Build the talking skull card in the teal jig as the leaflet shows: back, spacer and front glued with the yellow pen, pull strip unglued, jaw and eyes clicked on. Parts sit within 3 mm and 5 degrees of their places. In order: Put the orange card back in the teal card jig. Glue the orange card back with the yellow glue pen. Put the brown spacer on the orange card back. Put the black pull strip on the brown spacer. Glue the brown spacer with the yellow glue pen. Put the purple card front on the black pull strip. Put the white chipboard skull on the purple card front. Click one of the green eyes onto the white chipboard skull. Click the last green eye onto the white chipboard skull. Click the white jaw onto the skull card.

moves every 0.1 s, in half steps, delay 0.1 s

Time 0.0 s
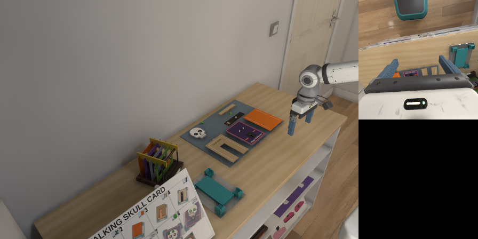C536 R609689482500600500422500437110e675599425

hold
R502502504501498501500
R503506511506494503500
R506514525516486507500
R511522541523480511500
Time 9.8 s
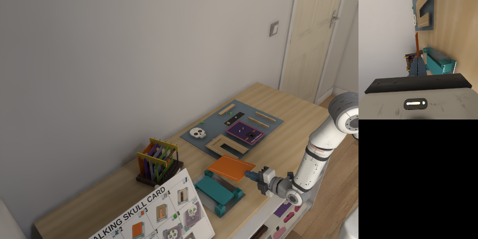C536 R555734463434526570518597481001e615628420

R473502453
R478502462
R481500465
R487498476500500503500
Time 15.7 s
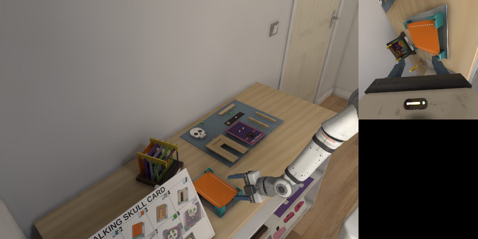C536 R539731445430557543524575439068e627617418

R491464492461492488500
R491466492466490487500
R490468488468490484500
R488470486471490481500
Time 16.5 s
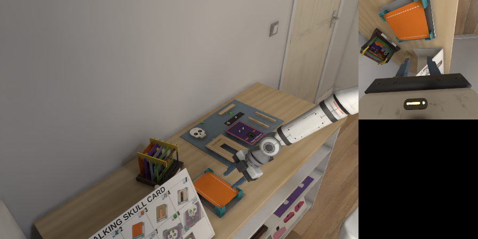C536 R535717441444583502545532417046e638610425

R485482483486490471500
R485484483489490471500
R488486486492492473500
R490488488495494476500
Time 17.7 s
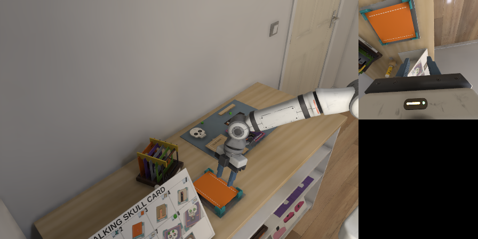C536 R529711435480597485561500421046e625619427

hold
B505500502
B514500505
B524500510
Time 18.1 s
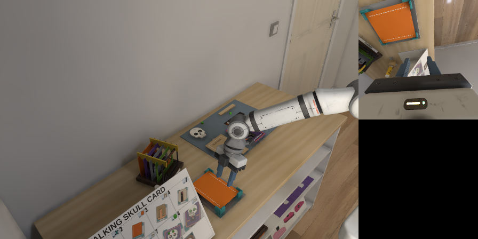C536 R529711435480597485561501421046e625619428

B533501516
B539501521
R499500499 B543501523
B545502524
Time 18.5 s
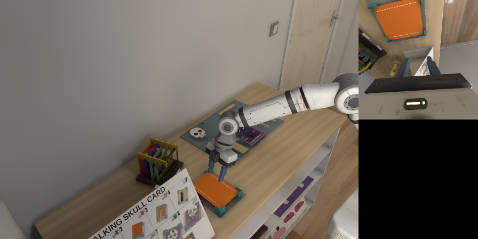C536 R520711441481597485563500422046e616619436

B544502524
B540503522
B533504517
B524504509
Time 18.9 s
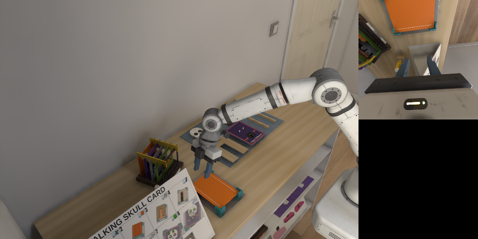C536 R507711445482597484567500426046e604619445

R503498500 B513505498
hold
hold
hold
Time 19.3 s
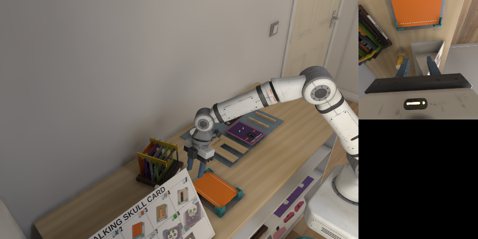C536 R502711446482597483569500428046e599619449

hold
R502500499
hold
hold
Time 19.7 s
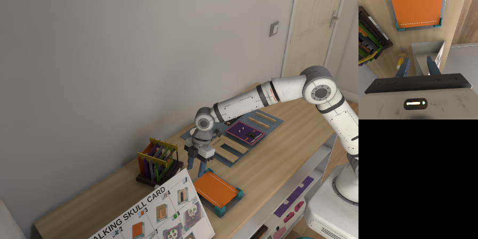C536 R502711447482597483569500427046e599619449

hold
R484494519498500501500 B500500500
R466488537
R442488555497500503500
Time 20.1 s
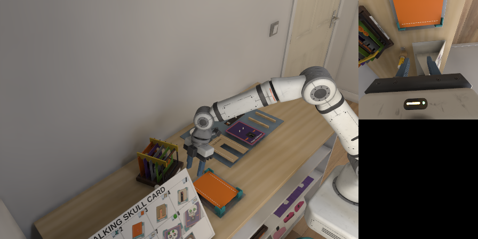C536 R501710449481597483569500427046e598619449

R422490560497500505500
R408500543495500507500
R399514518492502507500
R406528483494500505500
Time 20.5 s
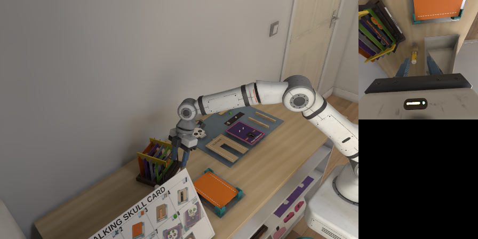C536 R484709459479596480569500427046e588630455

R422538459497500505500
R441538450497500505500
R456534459
R471528472498502504500
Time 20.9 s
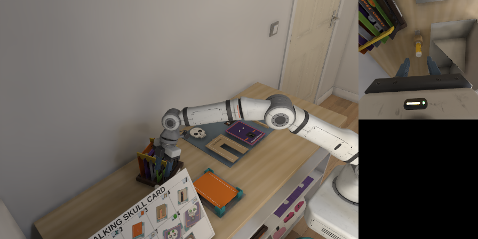C536 R468716451476594477569500427046e575647454

R484524482
R495512491
R499504498
hold
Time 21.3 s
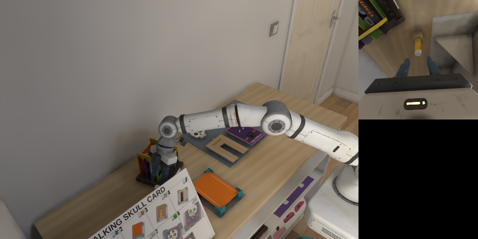C536 R465720448474594477568500427046e572652453

hold
hold
hold
R493508492
R488518486
